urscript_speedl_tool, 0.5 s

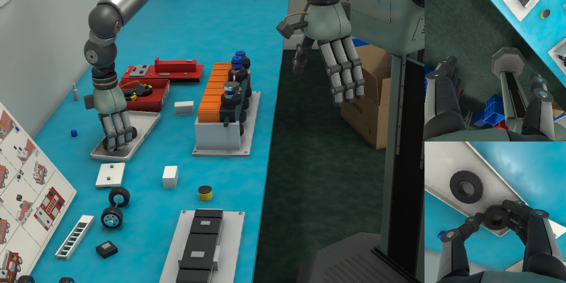R -301 774 1440, -1 100 -1, 51 0 -86, 45, tips 0 -30 145, 23 21 145, 0 33 147, -23 29 147. L 164 490 1084, 0 100 0, -48 0 88, 126, tips 0 76 145, 23 -74 147, 0 -74 147, -23 -74 147. Base. Camera 808, -3 49 87, 100 7 0

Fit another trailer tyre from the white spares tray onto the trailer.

speedl(in_tool([0.000, -0.002, -0.127, 0.00, 0.00, 0.00]), a=5) # right
rq_move(192) # right
set_thumb([0.000, -0.009, 0.003]) # right
set_index([0.000, 0.004, -0.001]) # right
set_middle([0.000, 0.008, 0.000]) # right
set_ring([0.000, 0.008, 0.001]) # right
speedl(in_tool([-0.001, 0.000, 0.000, 0.00, 0.00, 0.00]), a=5) # left
rq_move(0) # left
set_thumb([0.000, 0.000, 0.000]) # left
set_index([0.000, 0.000, 0.000]) # left
set_middle([0.000, 0.000, 0.000]) # left
set_ring([0.000, 0.000, 0.000]) # left
set_base([0.000, 0.000, 0.000])
